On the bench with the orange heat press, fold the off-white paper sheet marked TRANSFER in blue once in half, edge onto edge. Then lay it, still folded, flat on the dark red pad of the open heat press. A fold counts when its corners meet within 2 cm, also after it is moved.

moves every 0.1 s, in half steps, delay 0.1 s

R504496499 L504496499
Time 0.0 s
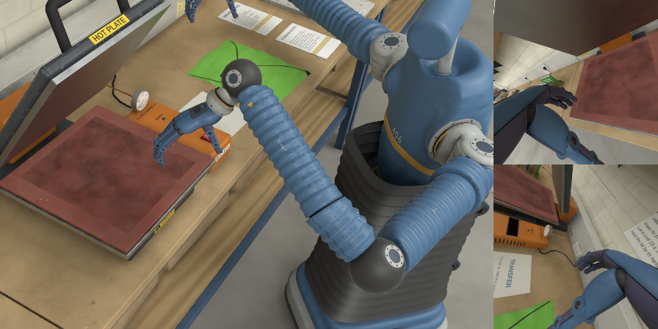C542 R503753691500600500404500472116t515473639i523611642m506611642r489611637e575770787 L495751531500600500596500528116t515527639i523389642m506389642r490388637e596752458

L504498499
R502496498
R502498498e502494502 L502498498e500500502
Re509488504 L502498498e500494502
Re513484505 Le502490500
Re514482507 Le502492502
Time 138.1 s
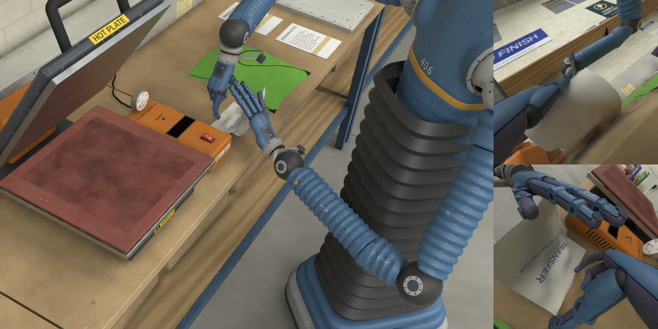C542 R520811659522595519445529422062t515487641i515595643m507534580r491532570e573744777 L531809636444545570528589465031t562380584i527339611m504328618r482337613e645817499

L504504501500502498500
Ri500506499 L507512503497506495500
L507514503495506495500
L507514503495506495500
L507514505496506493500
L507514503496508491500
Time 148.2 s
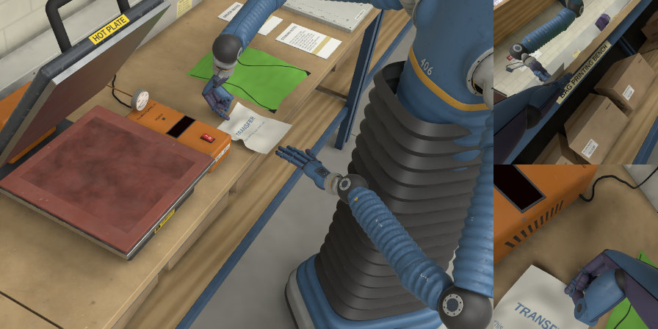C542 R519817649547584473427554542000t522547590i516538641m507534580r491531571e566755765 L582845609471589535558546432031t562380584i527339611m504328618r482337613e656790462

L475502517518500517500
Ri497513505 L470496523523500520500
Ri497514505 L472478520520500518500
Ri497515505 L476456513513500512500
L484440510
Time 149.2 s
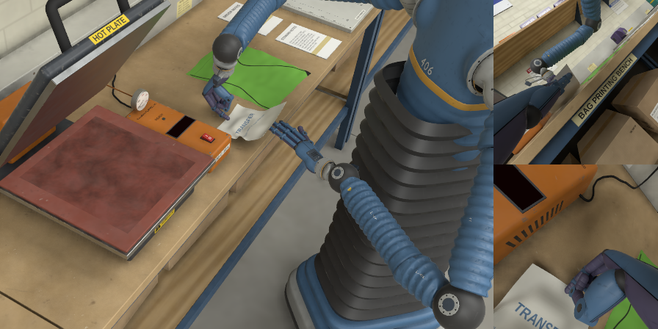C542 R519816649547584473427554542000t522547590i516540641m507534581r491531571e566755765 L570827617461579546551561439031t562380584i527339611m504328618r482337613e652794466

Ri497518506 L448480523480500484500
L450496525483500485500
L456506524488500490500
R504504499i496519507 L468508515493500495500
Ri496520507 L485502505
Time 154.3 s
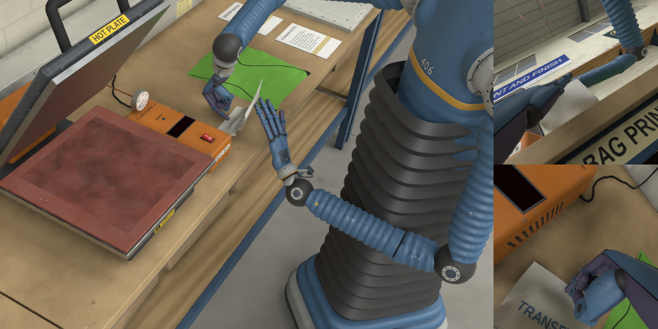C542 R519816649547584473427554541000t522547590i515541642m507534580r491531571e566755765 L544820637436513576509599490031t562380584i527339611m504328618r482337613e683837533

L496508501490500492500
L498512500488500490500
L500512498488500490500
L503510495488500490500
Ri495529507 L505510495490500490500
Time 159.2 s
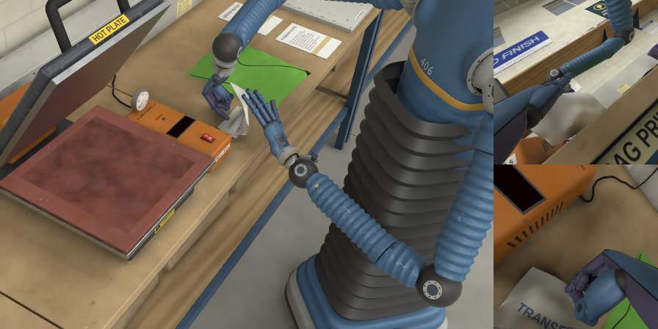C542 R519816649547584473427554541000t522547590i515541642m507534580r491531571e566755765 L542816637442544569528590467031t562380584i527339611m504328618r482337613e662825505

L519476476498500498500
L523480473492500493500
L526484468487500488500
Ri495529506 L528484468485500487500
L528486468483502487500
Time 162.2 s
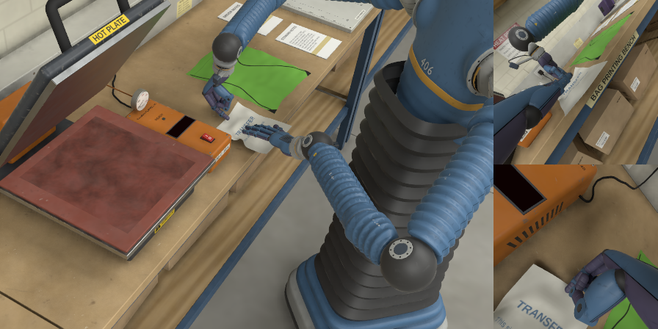C542 R519816649547584473427554541000t522547590i515542643m507534580r491531571e566755765 L556822605483596520560526425031t562380584i527339611m504328618r482337613e613753461

Ri495528506 L495522495
L496520493502502500500
L499520494
L498518492
L498518492
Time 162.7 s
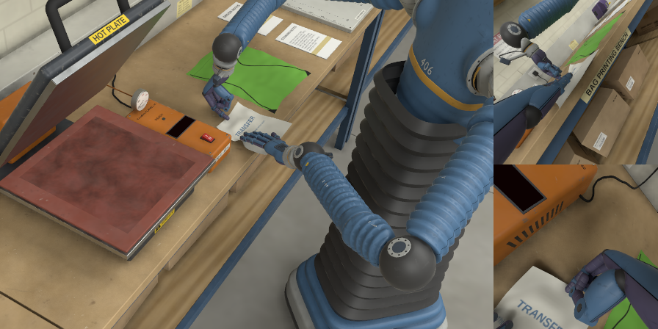C542 R519816649547584473427554541000t522547590i515542642m507534581r491531571e566755765 L554829604484596522557527422031t562380584i527339611m504328618r482337612e613753461

L498518492
L499516494
L499510496
Lm500503503r499502501
Lm500504504r498502502
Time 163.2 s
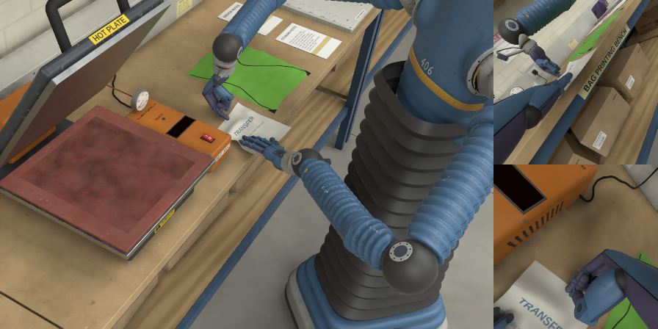C542 R519816649547584473427554541000t522547590i515542642m507534581r491531571e566755765 L553832603483596523556528422033t562380584i527339610m504325614r483336611e614755461

Ri495528508 Lm500505505r498503502
hold
Lm500505506r498503503
Li500501501m500506507
Li500501502r497502503
Lm500506507
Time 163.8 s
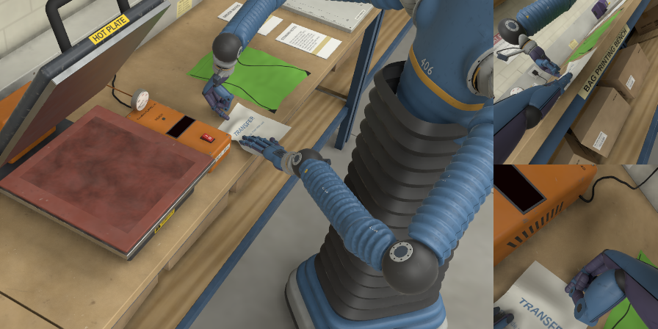C542 R519816649547584473427554541000t522547590i515542643m507534580r491531571e566755765 L553832603483596523556528422033t562380584i527339611m504326615r483337611e614755461

L502494498m500507508r497502503
L502484498
L504474499497496496500i500500499m501507507
L509468502498494498500i500499498
L515462505498490498500i500500499m501501501r501499499e502500498
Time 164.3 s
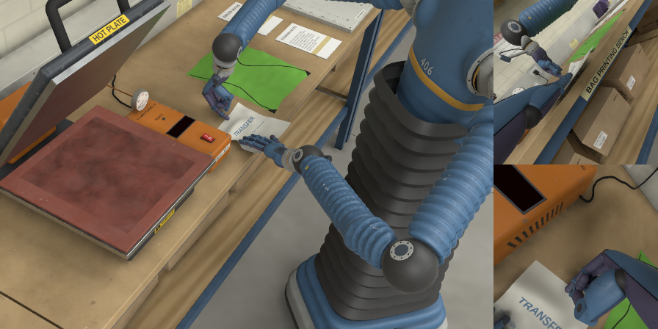C542 R519816649547584473427554541000t522547590i515542642m507534580r491531571e566755765 L554827603484596522558527423028t562380584i527339611m504333623r480339614e614753461

L522456506500486500500m500496496r502499498e508508498
L524454509500484500500m500495495r502499498
Ri496528507 L522456510500486500500m499496496
L515472505500490500500r500499499
hold
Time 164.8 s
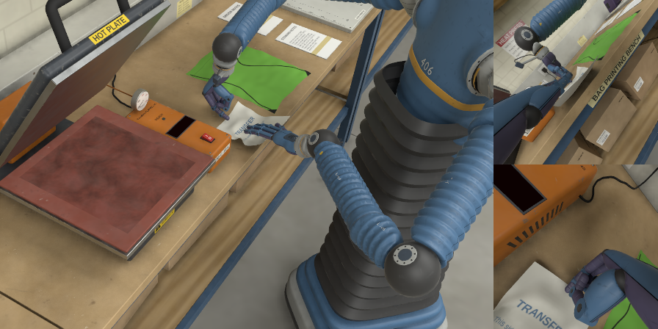C542 R519816649547584473427554541000t522547590i515542643m507534580r491531571e566755765 L559817605481596519567527431031t562380584i527340611m504328618r482338612e616756460

hold
hold
Ri495528506
L504494499500502502500
L522480489505504505500
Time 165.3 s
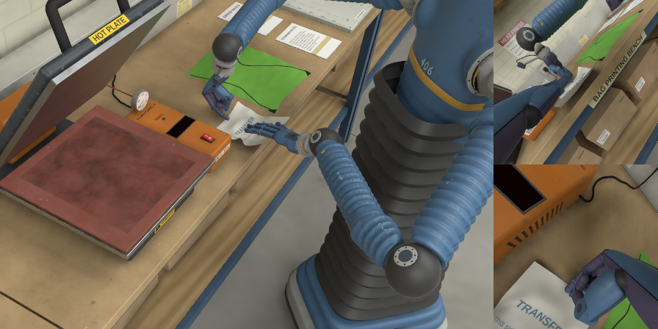C542 R519816649547584473427554541000t522547590i515542641m507534581r491531571e566755765 L559817605481596519567527431031t562380584i527340611m504328618r482337612e616757460

Ri495527507 L545470478510506510500
L564482472515506513500
L577506476518506517500
Ri495526507 L579524477520506518500
L574532482520504518500e634560478
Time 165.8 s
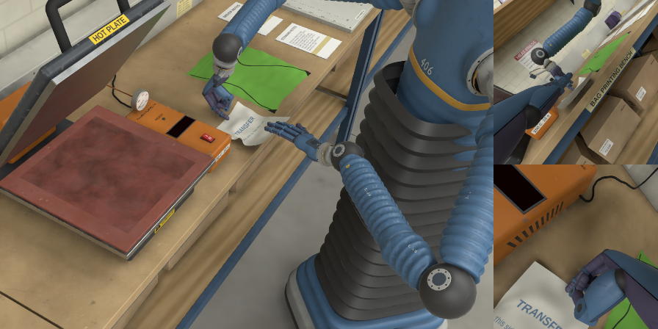C542 R519816649547584473427554541000t522547590i515542642m507534581r491531571e566755765 L574816600471590533559544432031t562380584i527340611m504328618r482337612e641764450

L551546491520502516500
L525560503517502515500e595572515
Ri496525507 L506568509515502513500e578578529
Ri496524507 L497566513515500511500e576584539
R502508502 L493562514515500511500
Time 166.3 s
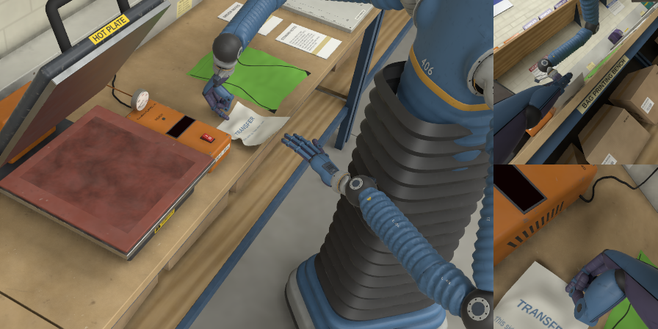C542 R519816649547584473427554541000t522547590i515542641m507534581r491531571e566755765 L580830601460579547551562440031t562380584i527340611m504328618r482337612e667783454

Ri496524508 L491558514513500512500
Ri496523507 L481546518511500512500
Ri496523507 L470526523510498510500
L463510526510498508500
L461502527510500508500
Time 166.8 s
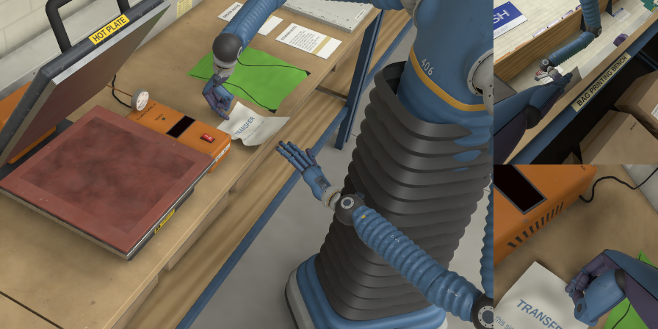C542 R519816649547584473427554541000t522547590i515542642m507534581r491531571e566755765 L573840607454569555545572447031t562380584i527340611m504328618r482337612e680803469

L461494527510500510500
L461490529513498512500
L463484530517498515500
Ri496523507 L465480530518500517500
L467478527518500517500
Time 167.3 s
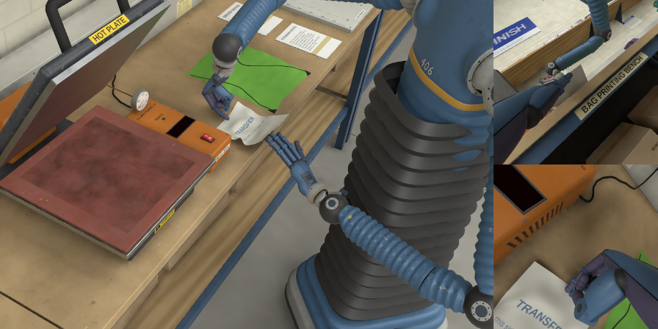C542 R519816649547584473427554541000t522547590i515542642m507534580r491531571e566755765 L563837615447556564536583457031t562380584i527340611m504328618r482337612e686818488

L467478527518500517500
L467478527518498517500
L468480525517498515500e517548599
L470484525517500513500
L470484525517500515500
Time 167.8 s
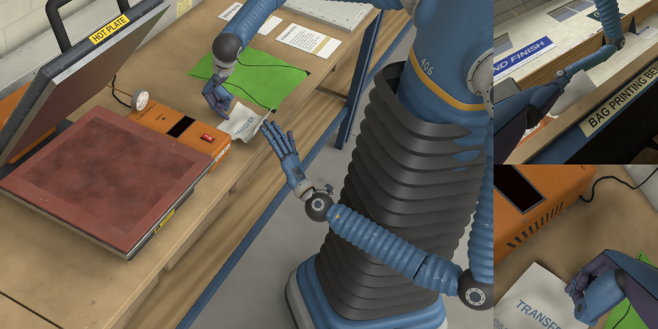C542 R519816649547584473427554541000t522547590i515541642m507534580r491531571e566756765 L554831623440537571524593471031t562380584i527340611m504328618r482337612e691831512

L472480524517500515500
Ri496524507 L474480524515500511500
L477478519510498510500
L479476515510498508500
L481474514509500506500
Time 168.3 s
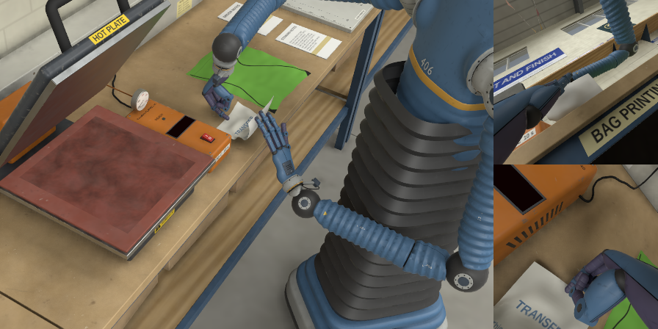C542 R519816649547584473427554541000t522547590i515541642m507534580r491531571e566756765 L546825629437521574514598484031t562380584i527340611m504328618r482337612e688836529

Ri496525507 L481472514508500507500
L482474512506500507500
L486474509505500505500
L491474506505500503500
L495476503
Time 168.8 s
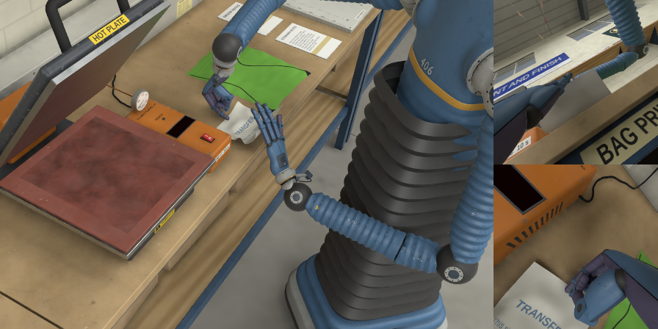C542 R519816649547584473427554541000t522547590i515541642m507534580r491531571e566756765 L542819632436515576509599489031t562380584i527340611m504328618r482337612e684838534

L496478503502500502500
L500478500
Ri495525506 L500478500
L500478500
L502484500
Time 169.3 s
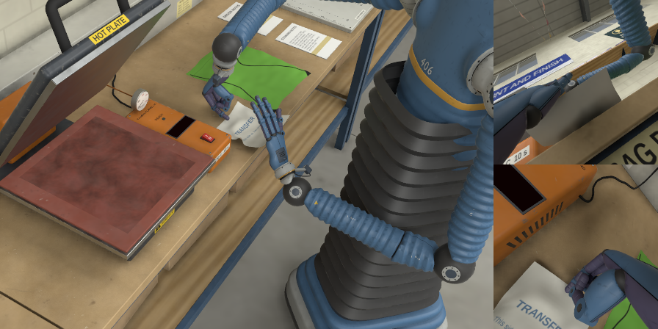C542 R519816649547584473427554541000t522547590i515542642m507534581r491531571e566756765 L541814633436513576509599490031t562380584i527340611m504328618r482337612e683838534

hold
hold
hold
Ri495525507
hold
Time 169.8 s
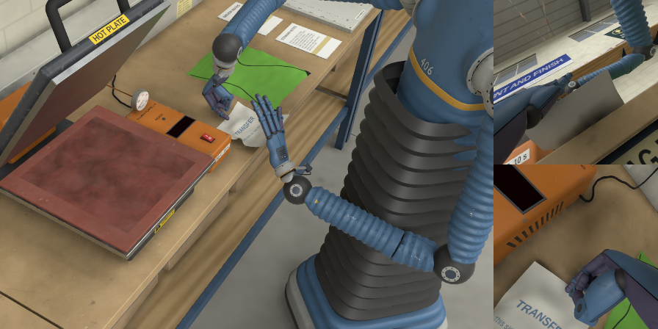C542 R519816649547584473427554541000t522547590i515542642m507534581r491531571e566756765 L541813633436513576509599490031t562380584i527340611m504328618r482337612e682837534

hold
L512498481489492508500
L525502462479484517500
Ri495526508 L531504453476480521500
L530508457477480519500
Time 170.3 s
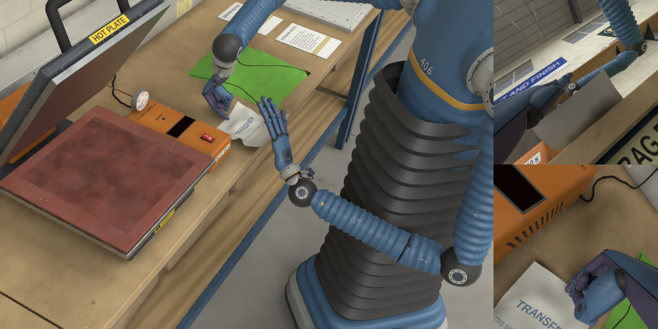C542 R519816649547584473427554541000t522547590i515542642m507534581r491531571e566756765 L545814626428515568500598479031t562380584i527340611m504328618r482337612e689837531

L528522468486486513500e555500517
L528536478493492508500
L527544490499494504500
L525546495502496502500e532500516
L523546495504498499500e522496497
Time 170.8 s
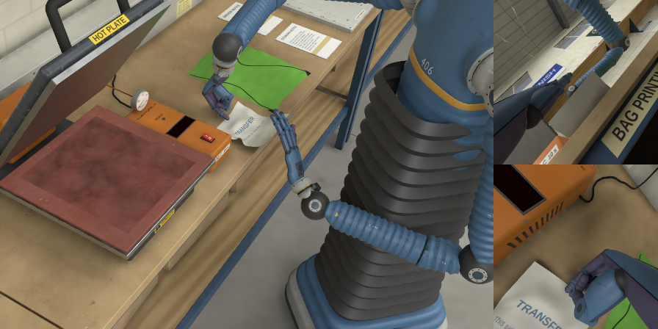C542 R519816649547584473427554541000t522547590i515542643m507534580r491531571e566755765 L551823620421513560495596473031t562380584i527340611m504328618r482337612e702837536

L523544493e516496488
Ri495526506 L515526495502500500500e509498494
L506508499e502500498
Le498500498
hold
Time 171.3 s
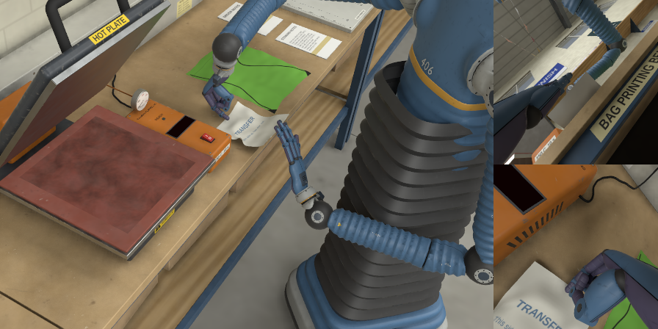C542 R519816649547584473427554541000t522547590i515542642m507534581r491531571e566756765 L554830620421513560496596474031t562380584i527340611m504328618r482337612e704836534

L502500500
L496506501500500502500e490502502
L490514502503500504500e482502504
L487516505503500505500e476504503
L485514505e476504503
L485508505e480504504
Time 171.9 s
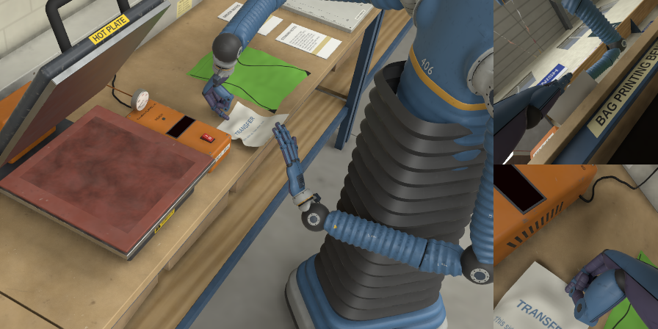C542 R519816649547584473427554541000t522547590i515542642m507534581r491531571e566755765 L552832620421510560494597475031t562380584i527340611m504328618r482337612e701837534

L487500507e483502506
L489492506e486500501
L489486506497500496500
Ri495526507 L491482506496500493500
L493476504494500489500
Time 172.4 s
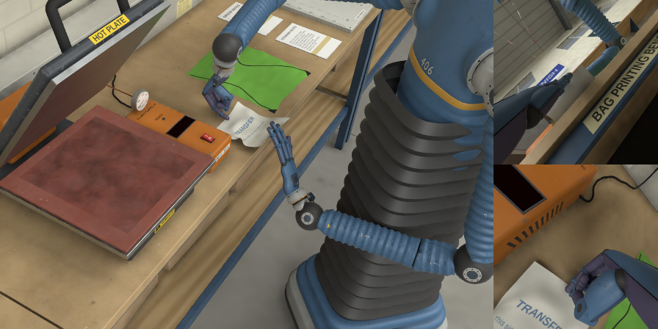C542 R519816649547584473427554541000t522547590i515542642m507534581r491531571e566755765 L548833622421511560494597475031t562380584i527340611m504328618r482337612e697837534

L492472502493500485500
L493468504490500482500
L491466506487500476500
L493468504484500475500
L496480501490500484500
